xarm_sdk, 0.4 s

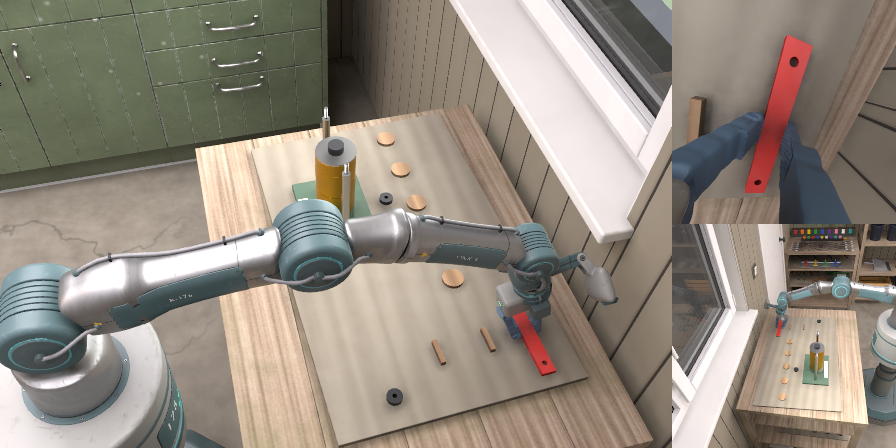R 844 132 28, 23 5 -97, 94 23 24, 26. Base. Camera 439 -571 1182, 3 64 -77, 100 -4 0
arm.set_servo_cartesian([844.4, 132.4, 28.3, 166.2, 0.2, 103.4])
arm.set_gripper_position(249)
base.move(0.0, 0.0, 0.0)

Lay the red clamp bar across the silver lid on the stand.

arm.set_servo_cartesian([842.1, 133.0, 45.1, 166.5, 0.2, 103.4])
arm.set_gripper_position(154)
